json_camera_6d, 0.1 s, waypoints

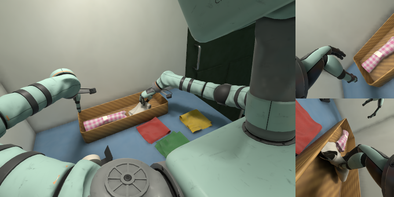R -20 28 904, -20 66 73, -95 6 -31, 0, tips 13 32 106, 19 43 106, 7 42 106. L -302 23 670, -7 76 65, 43 61 -66, 68, tips 13 1 105, 18 -80 105, 3 -80 105. Base. Camera 1370, -8 -83 -56
{"right": {"position": [-0.020, 0.028, 0.904], "rotation": [0.247, 0.753, -0.610, -0.949, 0.061, -0.310], "gripper": 0.000, "thumb": [0.013, 0.032, 0.106], "index": [0.019, 0.043, 0.106], "middle": [0.007, 0.042, 0.106]}, "left": {"position": [-0.302, 0.023, 0.670], "rotation": [0.900, -0.232, 0.368, 0.429, 0.613, -0.664], "gripper": 0.068, "thumb": [0.013, 0.001, 0.105], "index": [0.018, -0.080, 0.105], "middle": [0.003, -0.080, 0.105]}, "base": [0.000, 0.000, 0.000]}

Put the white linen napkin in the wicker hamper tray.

{"right": {"position": [0.001, 0.040, 0.923], "rotation": [0.304, 0.743, -0.596, -0.949, 0.186, -0.252], "gripper": 0.000, "thumb": [0.015, 0.058, 0.095], "index": [0.016, 0.026, 0.098], "middle": [0.004, 0.033, 0.101]}, "left": {"position": [-0.301, 0.023, 0.671], "rotation": [0.900, -0.232, 0.368, 0.429, 0.612, -0.664], "gripper": 0.069, "thumb": [0.013, 0.001, 0.104], "index": [0.018, -0.080, 0.105], "middle": [0.003, -0.080, 0.106]}, "base": [0.000, 0.001, 0.000]}
